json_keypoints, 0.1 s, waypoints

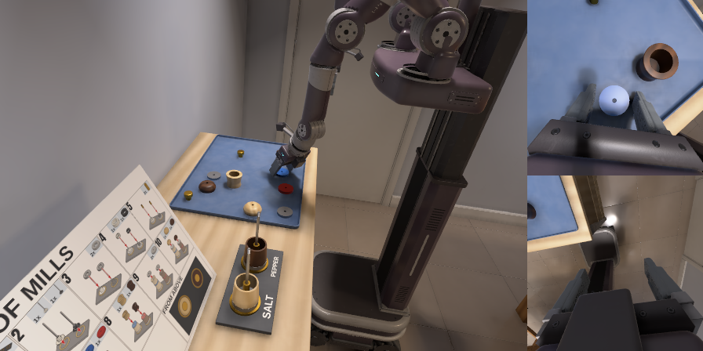R 265 -212 1064, 0 0 -100, 0 -100 0, 94. L 396 121 863, 34 -36 -87, -73 -69 0, 62. Base. Camera 347 1103 1431, 9 -85 -52, -98 -16 8
{"right": {"points": [265.5, -212.8, 1183.7, 265.3, -155.3, 1064.0, 265.4, -269.3, 1063.5]}, "left": {"points": [355.8, 164.3, 966.9, 366.8, 92.7, 862.9, 426.1, 148.6, 862.6]}, "base": [0.0, 0.0, 0.000]}

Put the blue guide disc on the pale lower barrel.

{"right": {"points": [265.7, -211.5, 1183.8, 265.6, -154.6, 1063.7, 265.6, -268.6, 1063.8]}, "left": {"points": [355.5, 163.9, 965.6, 381.7, 105.4, 862.0, 411.9, 134.0, 861.9]}, "base": [0.1, -0.4, 0.000]}
